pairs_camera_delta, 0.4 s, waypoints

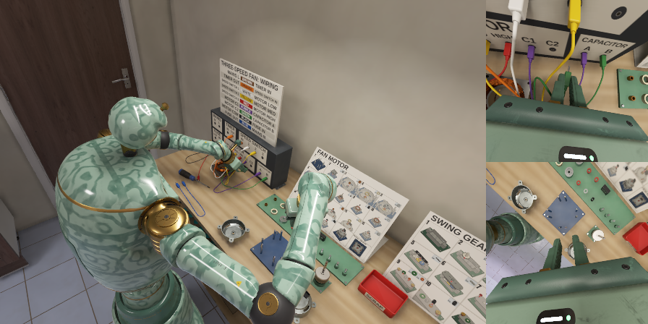R 170 188 834, -7 59 81, 99 -3 10, 22. L 2 35 1361, 53 43 73, 51 52 -68, 11. Base. Camera 932, 4 -80 -60

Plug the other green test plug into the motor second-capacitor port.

R: position x=-1 y=+0 z=+0 rotation rx=+0.0 ry=+0.0 rz=+0.0 | L: position x=-12 y=-13 z=+39 rotation rx=+0.4 ry=-5.7 rz=-4.4 grip=-11 | base forward=+0 left=+0 turn_left=+0.0
